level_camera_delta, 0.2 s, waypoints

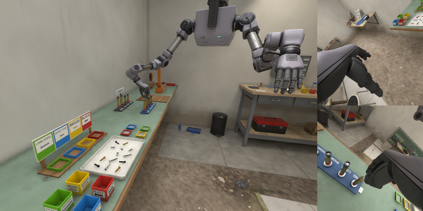R -114 320 1249, 0 100 0, 100 0 -9, 12, tips 15 33 124, 21 59 126, 5 60 125, -12 43 56, -28 40 51. L 497 110 614, 0 100 0, 53 0 85, 96, tips 15 12 123, 26 -105 124, 5 -106 125, -16 -106 122, -40 -102 103. Base. Camera 464, 1 31 95, 100 -2 0

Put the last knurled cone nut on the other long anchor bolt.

R501519503502501499488t501505499i500496499m500498500r500499501l500499502 L500500500t500500500 B500500500
